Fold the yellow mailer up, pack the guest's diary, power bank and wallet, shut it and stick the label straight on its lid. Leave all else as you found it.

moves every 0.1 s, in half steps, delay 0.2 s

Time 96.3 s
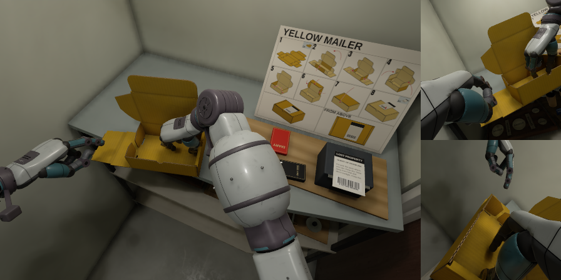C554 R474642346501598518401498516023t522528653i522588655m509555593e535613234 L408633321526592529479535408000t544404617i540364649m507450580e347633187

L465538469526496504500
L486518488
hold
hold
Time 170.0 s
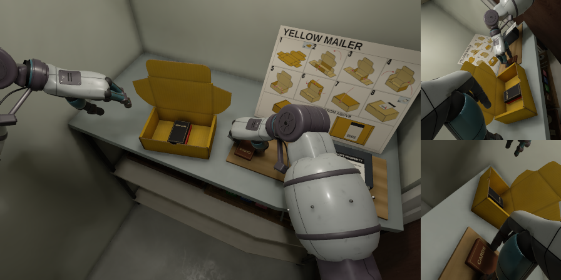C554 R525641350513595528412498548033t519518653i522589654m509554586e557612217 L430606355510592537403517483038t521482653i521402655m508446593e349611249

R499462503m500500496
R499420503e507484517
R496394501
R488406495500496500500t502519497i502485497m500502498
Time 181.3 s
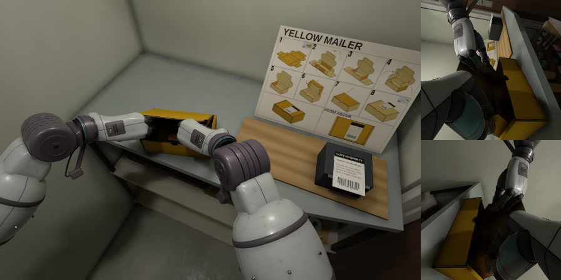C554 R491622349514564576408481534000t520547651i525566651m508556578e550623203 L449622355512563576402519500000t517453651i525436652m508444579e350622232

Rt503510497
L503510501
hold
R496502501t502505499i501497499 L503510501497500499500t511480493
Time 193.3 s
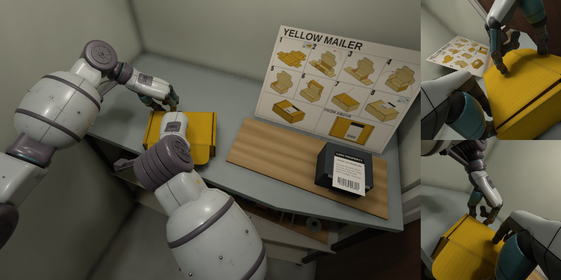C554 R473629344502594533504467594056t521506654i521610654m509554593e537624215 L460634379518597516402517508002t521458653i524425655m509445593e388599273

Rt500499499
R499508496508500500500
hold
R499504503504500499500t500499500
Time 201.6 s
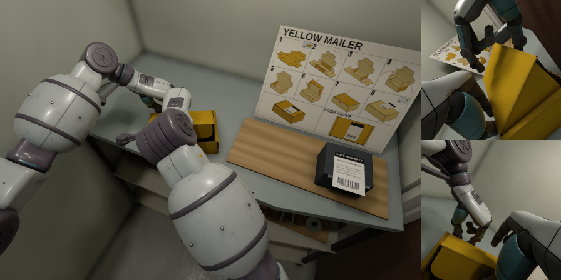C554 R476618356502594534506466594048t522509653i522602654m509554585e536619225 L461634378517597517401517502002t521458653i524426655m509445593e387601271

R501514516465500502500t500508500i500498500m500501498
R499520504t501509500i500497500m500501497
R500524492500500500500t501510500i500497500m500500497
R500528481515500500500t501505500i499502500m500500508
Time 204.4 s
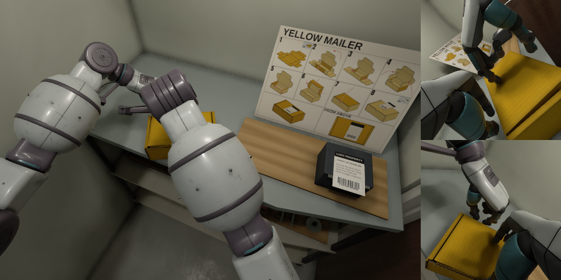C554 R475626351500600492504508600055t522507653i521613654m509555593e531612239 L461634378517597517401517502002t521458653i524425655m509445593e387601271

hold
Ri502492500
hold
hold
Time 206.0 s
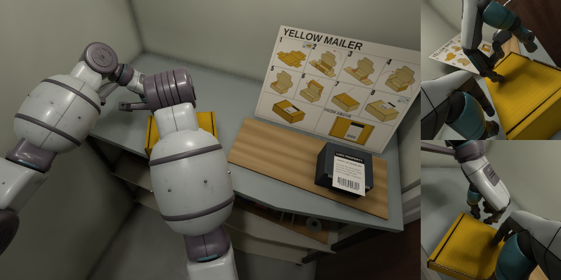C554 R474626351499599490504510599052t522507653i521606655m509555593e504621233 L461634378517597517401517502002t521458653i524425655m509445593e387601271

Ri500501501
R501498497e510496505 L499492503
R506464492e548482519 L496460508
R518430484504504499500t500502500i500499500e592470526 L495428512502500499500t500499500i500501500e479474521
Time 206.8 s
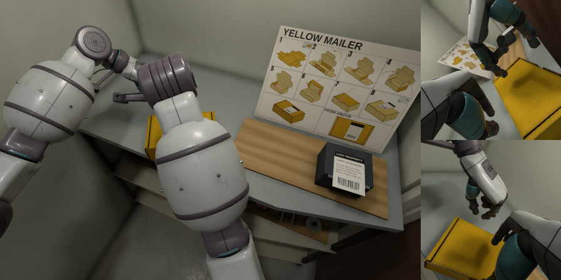C554 R478615348501600494507506600051t522509653i522606655m509555593e519617236 L461622380517597519401517502001t521457653i524426655m509445593e383597274

R586476433533520492500t499510500i500490500 L527470446526482509500m500500501
R586482433533520492500t499509500i500489500 L524476451523482507500
R589482435535520491500t500509500i501493500 L515486468514488504500
R587486435534520489500t500509500i501493500 L507496487
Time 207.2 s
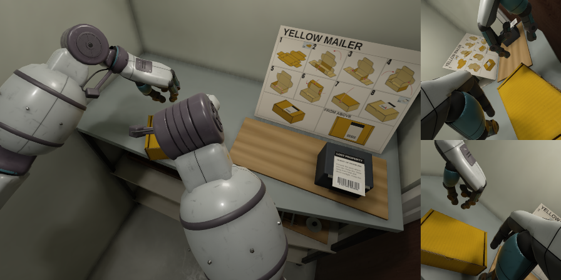C554 R495611335506599516520483597033t522521653i522594655m509555593e533625216 L464614372509594533401511493001t522457653i524426655m508445593e376603268

R585490438534522489500t501500499i501495499
R582498439533520492500t500503499i501490498m500500497
R580504440533520492500t500501500i500498500m499500500e527510370
R578508440534522489500t500501500i500499500e516506369
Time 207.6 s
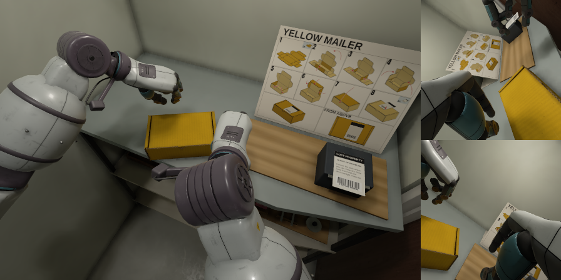C554 R512607324515591538531460586019t521531653i523585655m509555593e542630194 L466611368505592539401510488001t522458653i524427655m509445593e375606265

R575516443534522489500t500505499i500497499m500500499e498506371
R573524446535522491500t500501500i500502500m500500501e481508372
R571528446535520491500t500502500i500499500m501500500
R562528451532518490500t500504500i500497500m500500498
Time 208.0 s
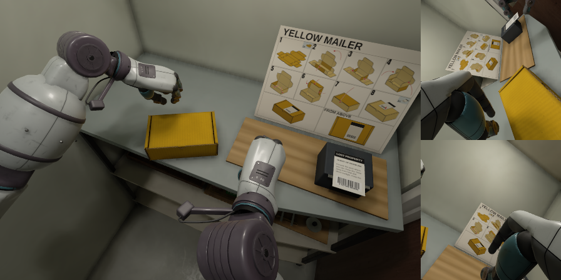C554 R528607313526580555539440570016t522532653i523581654m508554592e545631168 L466611368505592539401510488001t522458653i524427655m509445593e375606265

R540518469520512492500t500499500i500501500m500500501
Rt500499501m500500501
Ri499504501
Rt500499500
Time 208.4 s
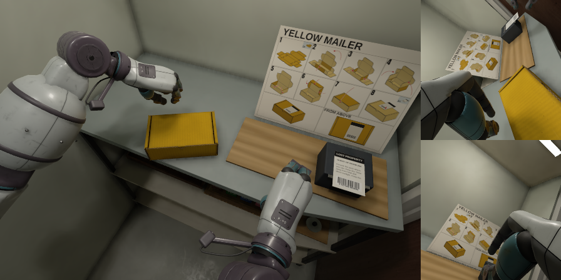C554 R541612304536566566543425551011t522535653i523579654m509554591e539632148 L466612368505592539401510488001t522458653i524427655m509445593e375606265

hold
hold
hold
R501498497
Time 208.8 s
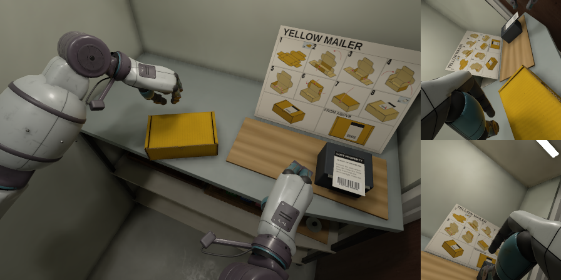C554 R541612304537565566542425551016t522533653i523583655m509554593e538632148 L466612369505592538401510488001t522458653i524427655m509445593e375606265

hold
hold
hold
R527512479514508498500e476502463
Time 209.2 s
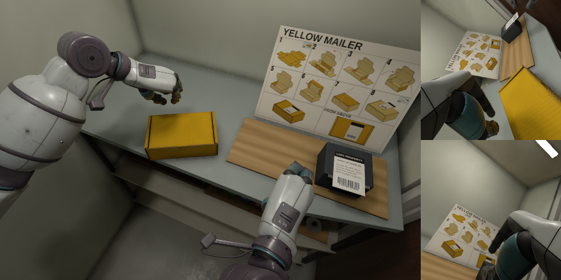C554 R541611304537565566542425551016t522532653i523583655m509554593e539632147 L466612368505592538401510488001t522458653i524427655m509445593e375606265

R553524461527516494500e448504434
R567534448535520491500e432504423
R567530448535520491500e435502439
R568532449535520491500e447500452
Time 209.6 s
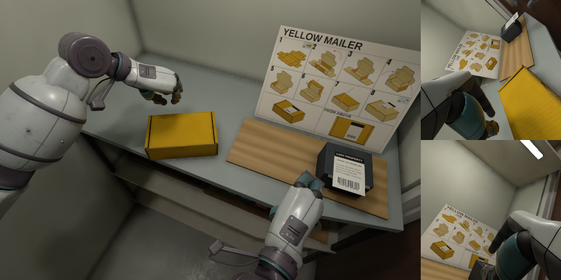C554 R548614299543557570544419539016t521532653i523583655m509554593e534633141 L466612368505592538401510488001t522458653i524427655m509445593e375606265

R568536456533520492500e470498470 L500504500
R568536477529518491500
R570536501523514493500
R570540537
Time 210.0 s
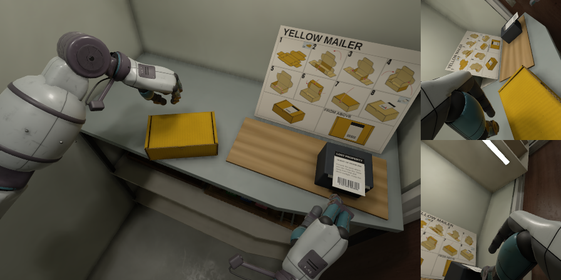C554 R562619290555537575543411513016t521532653i523583655m509554593e525632131 L466612368505592538401510488001t522458653i524427655m509445593e375606265

R565542559504504499500
R543526550
hold
R500500500
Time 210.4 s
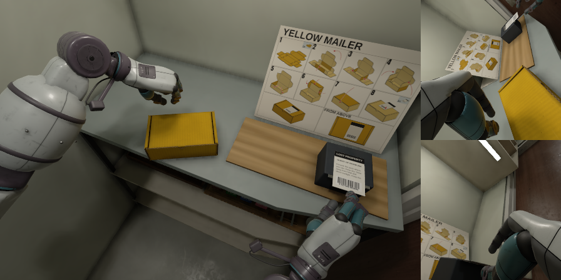C554 R576626298559529575541409504016t521532653i523583655m509554593e530634139 L466612368505592539401510488001t522458653i524427655m509445593e375606265

R497498497
hold
hold
hold
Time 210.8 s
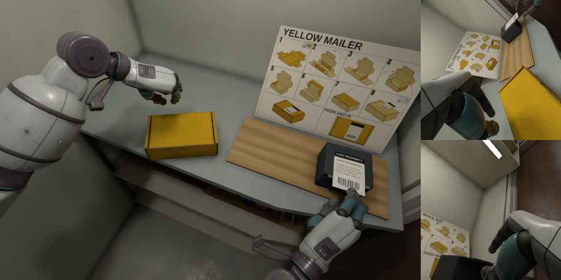C554 R576627299560530575541409504016t521532653i523583655m509554593e530634142 L466612368505592539401510488001t522458653i524427655m509445593e375606265

R501502502
hold
hold
hold
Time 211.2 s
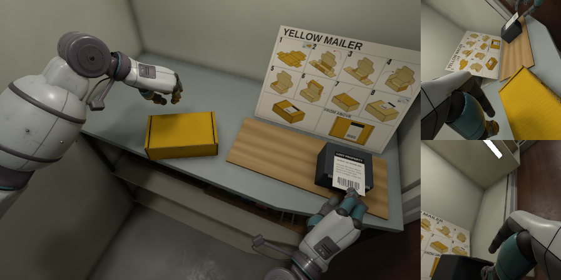C554 R577627299560530574541409504016t521532653i523583655m509554593e530634142 L466612368505592538401510488001t522458653i524427655m509445593e375606265

R510502513t500501501i500499500
R520502525
R528502531502500499500t500501500
R525502528
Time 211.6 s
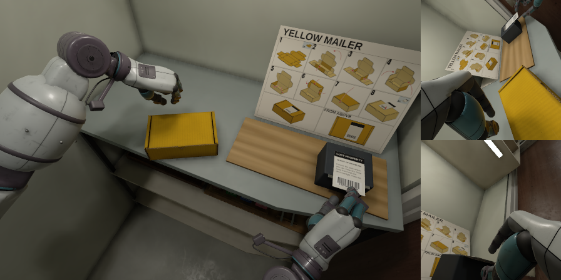C554 R578627301560530575541409504015t521533653i523583655m509554593e530634143 L466612368505592538401510488001t522458653i524427655m509445593e375606265

R518502517
hold
hold
Rt500501500i501497500
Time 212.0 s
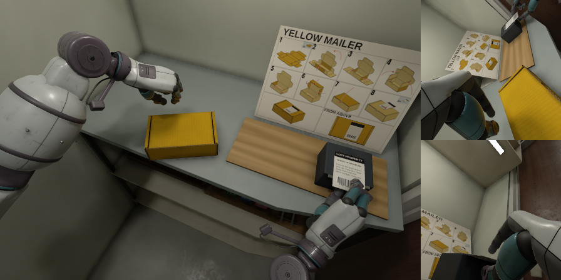C554 R582628306560529575541409503014t522534653i523582655m509554593e533634149 L466612368505592538401510488001t522458653i524427655m509445593e375606265

Rt500504500i501494500
Ri501494500
Rt499504500i500494500
Rt499504500i500494500
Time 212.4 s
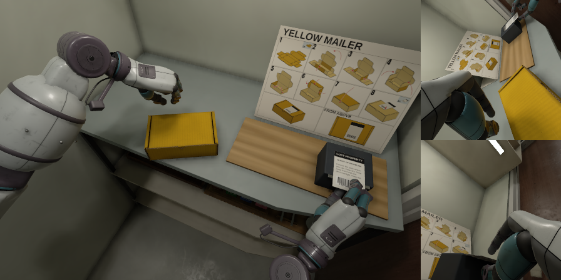C554 R582628305560529575541409503009t522536653i524578655m509554593e533634149 L466612368505592538401510488001t522458653i524427655m509445593e375606265

Rt500504500i501494500
Rt500504500i501494500
Rt500504500i501494500
Rt500504500i500494500
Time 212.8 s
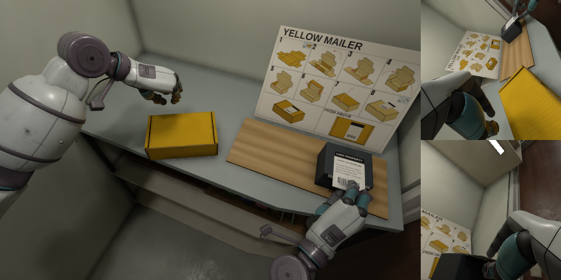C554 R582628305560529575541409503002t521540653i524572655m509554593e533634149 L466612368505592538401510488001t522458653i524427655m509445593e375606265

Rt500504500i500496500
Rt500504500i500499499
Rt500505500
Rt500505500
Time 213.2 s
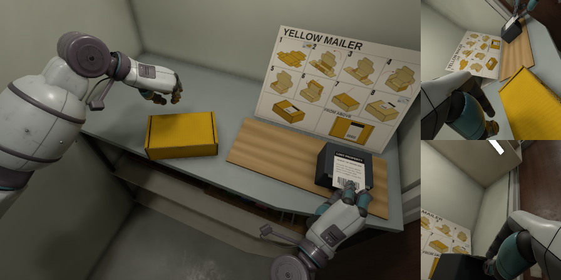C554 R582627305560529575541409503000t521545653i524568656m509554593e533634149 L466612368505592538401510488001t522458653i524427655m509445593e375606265

Rt500503500
Rt500504499i501491498m500500499
Rt501508497i502487496m500500496
R500496500t501511495i503483494
R497484497m500500496
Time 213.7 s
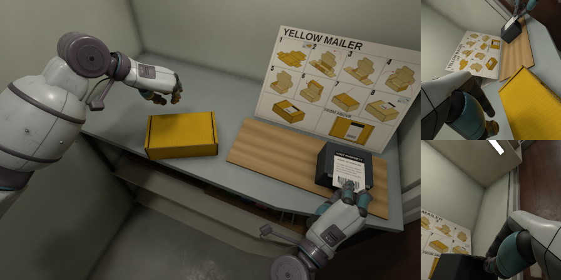C554 R582627305560529575541409503000t521547654i525567656m509554593e533634149 L466612368505592538401510488001t522458653i524427655m509445593e375606265

R494468494t501512496m500500496
R491454490i502486495m500500496
R490444488497500497500t501509497i502490496m500500496
R489438491496500495500t501506499i501493498m500500496
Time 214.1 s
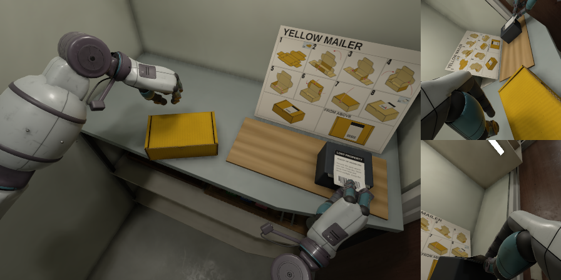C554 R582625305560529575541409503000t521548653i525563655m509555587e533634148 L466612368505592538401510488001t522458653i524427655m509445593e375606265

R484434490495498491500t501504499i501494498m500500496
R478428490495496489500m500501497
R481438491495498489500
R488466495498498492500
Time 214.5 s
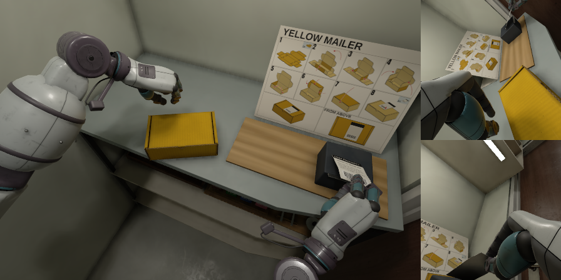C554 R579613303560529574538408506000t521548653i525564655m509555582e532634146 L466612368505592538401510488001t522458653i524427655m509445593e375606265

hold
hold
hold
hold
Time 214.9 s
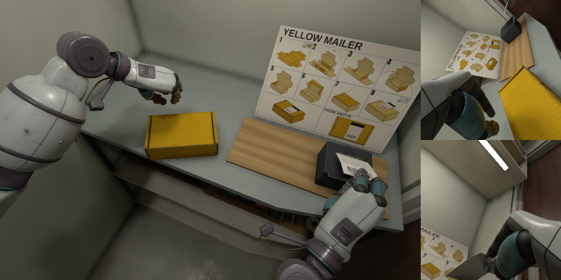C554 R577605302561528574533406509000t521548653i525564655m509556581e533634145 L466612368505592538401510488001t522458653i524427655m509445593e375606265

hold
R499498498
hold
hold
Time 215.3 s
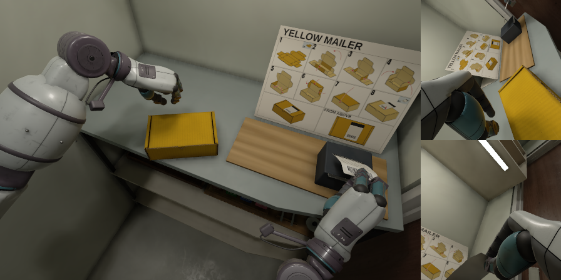C554 R577605302561528574533406508000t521548653i525564655m509556581e533634145 L466612368505592538401510488001t522458653i524427655m509445593e375606265

hold
R462498520500496500500
R424496538500490500500
R400494550500488500500t502506498m500500501e474516537
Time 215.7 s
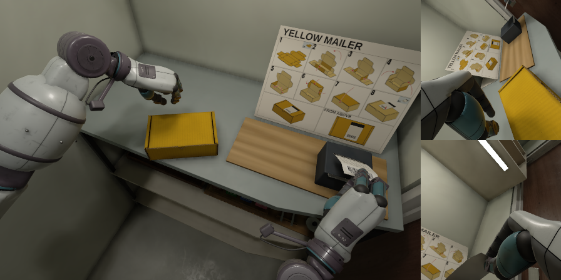C554 R577604302561528574533406508000t521548653i525564655m509556581e533633144 L466612368505592538401510488001t522458653i524427655m509445593e375606265

R400496550500488500500e476514539
R403496551500486500500t502505499i501494498
R405496551500486500500
R404498549501486502500
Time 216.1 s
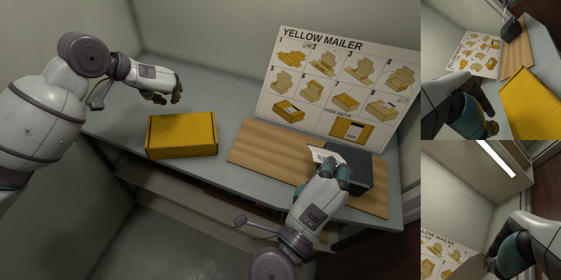C554 R560604310556528578532406511000t521548653i525564655m509556581e528636151 L466612368505592538401510488001t522458653i524427655m509445593e375606265

R402500549500486500500
R403500551500486500500
R403502551500486500500e483506545
R405506551500486500500e512498551
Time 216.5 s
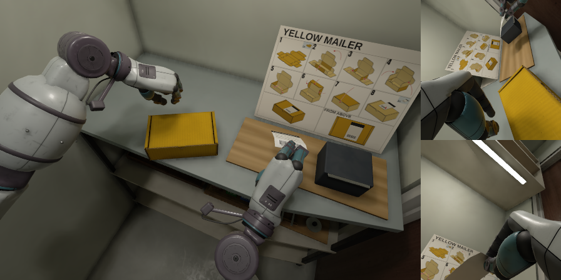C554 R540603320548528583531406513000t522548653i525564655m509556582e522639160 L466612368505592538401510488001t522458653i524427655m509445593e375606265

R406508548500486500500t502506498i501493498m500500499e516496552
R407510550500486500500t502507497i501492497e501498552
R402516549499484503500t502506498i501493498m500500498e510496558
R402516549498486501500t502505499i501494498e506494561
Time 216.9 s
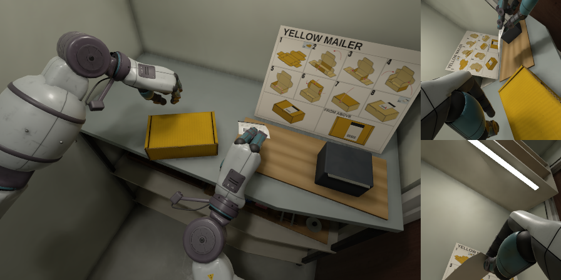C554 R520604331541527587529406516000t522548653i525564655m509556581e521639170 L466612368505592539401510488001t522458653i524427655m509445593e375606265

R407516550500486500500t502506499i501493498e498494559
R405516551500486500500t502505499i501494498e501490565
R404518549500486500500t502506498i501493498e504488568
R404516549500486500500t502507497i502492497e513484576
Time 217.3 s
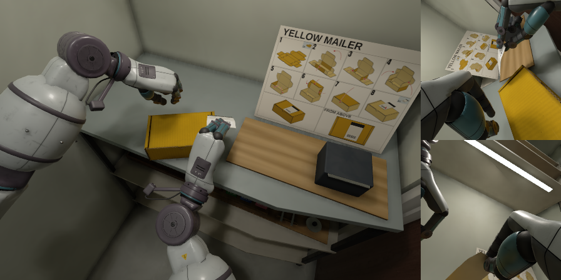C554 R500607341533528590528406518000t522548653i525564655m509556580e520638182 L466612368505592539401510488001t522458653i524427655m509445593e375606265

R410516547498486501500t502509497i502490497e498486568
R442510530498490501500t502511497m500500499e497490543
R476504512t502513496i501491497e494496514
Rt502513496i501490496
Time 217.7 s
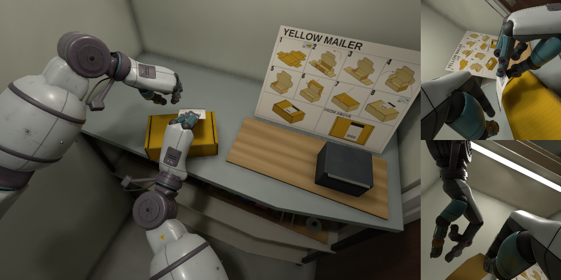C554 R481610350525527593526406521000t522546653i526562654m509556580e521636196 L466612368505592538401510488001t522458653i524427655m509445593e375606265

Rt502508497i501492497
Rt502505499i501495499
Ri501495498m500500501
R500502500499500498500m500500502
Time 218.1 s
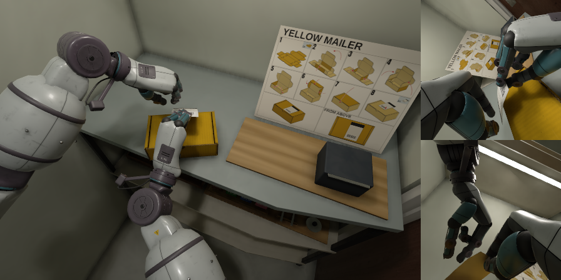C554 R478611352523528593526406522000t522548653i525563655m509556579e520635198 L466612368505592538401510488001t522458653i524427655m509445593e375606265

R501516496501498491500
R501532491501498483500
R503544489498498486500t502508497i500497499m500500501
R501542489496498493500
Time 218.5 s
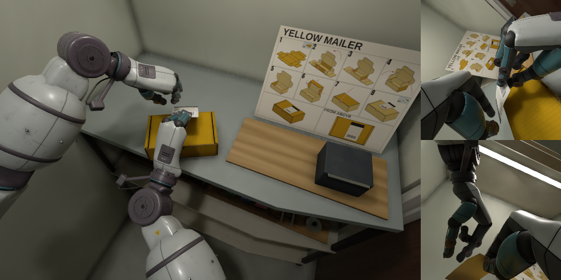C554 R478612352523527593524405522000t522546653i526562654m509556580e521635198 L466612368505592538401510488001t522458653i524427655m509445593e375606265

R500540487493500498500t502508498
R500538485494500500500
R499526490494500500500
hold
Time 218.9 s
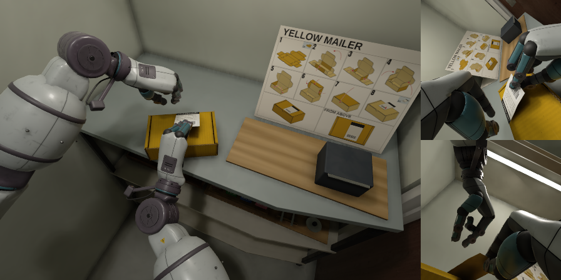C554 R479620349524528593517404524000t522546653i525562654m509556581e524635195 L466612368505592538401510488001t522458653i524427655m509445593e375606265

hold
R500500500
hold
R499500498 L514512498
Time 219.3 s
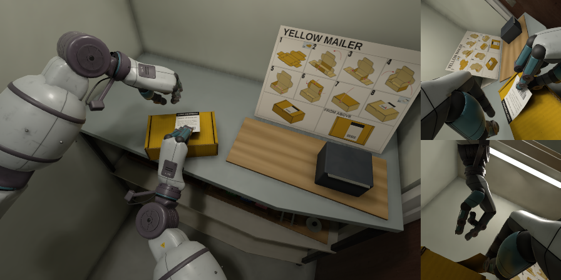C554 R478624348524530592517405526000t522546653i525562654m509556581e524635194 L466612368505592539401510488001t522458653i524427655m509445593e375606265

R500500494 L538530494
R500500492 L558548492
R501500491 L565552494
R500498494 L551540497e519504500
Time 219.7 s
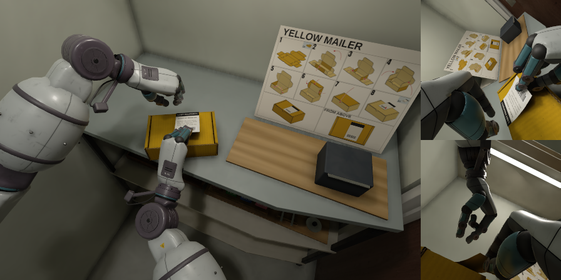C554 R478624348524530592517405527000t522546653i525562654m509556581e524635193 L469614368505592538401510488001t522458653i524427655m509445593e377607265

L527522498e503498503
hold
hold
hold
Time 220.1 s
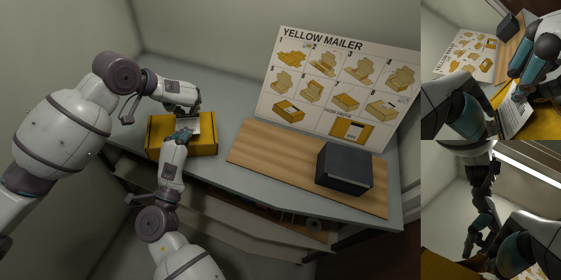C554 R479624346524530592517405527000t522546653i525562654m509556581e524636192 L479623367505592538401510488001t522458653i524427655m509445593e382608264

hold
hold
L501498502
R500500500
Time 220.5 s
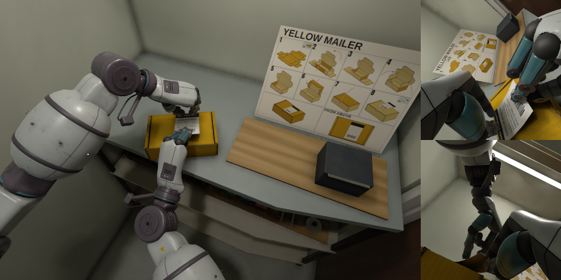C554 R478624346524530592517405527000t522546653i525562654m509556581e524636192 L479623367505592538401510488001t522458653i524427655m509445593e382608264

hold
hold
L501512497
L503524495
L502534493
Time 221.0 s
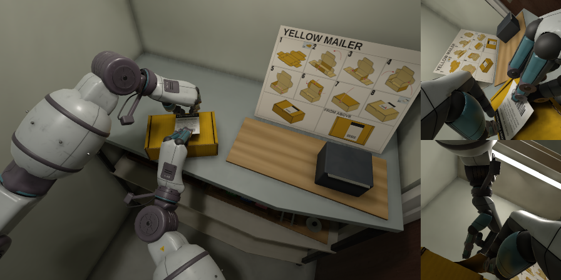C554 R478624346524530592517405527000t522546653i525562654m509556581e524636192 L479622367505592538401510488001t522458653i524427655m509445593e382608264

L502528493
L501518496
Rt501508498
Rt501509497
